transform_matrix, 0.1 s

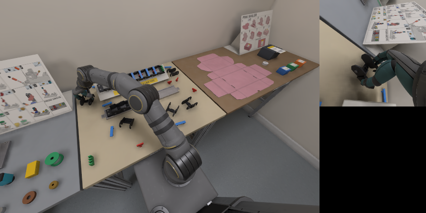R 602 300 886, 19 -8 -98, 41 91 0, 51, tips 13 6 105, 18 69 105, 3 70 105. Base. Head -27 52. Camera 7 125 1375, 55 -29 -78, -46 -89 0
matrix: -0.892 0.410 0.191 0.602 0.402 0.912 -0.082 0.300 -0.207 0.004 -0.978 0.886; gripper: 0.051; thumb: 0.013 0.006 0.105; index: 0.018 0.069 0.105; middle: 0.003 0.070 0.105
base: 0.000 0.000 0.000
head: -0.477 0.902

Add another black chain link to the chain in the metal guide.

matrix: -0.948 0.246 0.202 0.584 0.241 0.969 -0.048 0.301 -0.208 0.003 -0.978 0.899; gripper: 0.036; thumb: 0.014 0.021 0.104; index: 0.018 0.059 0.104; middle: 0.003 0.063 0.104
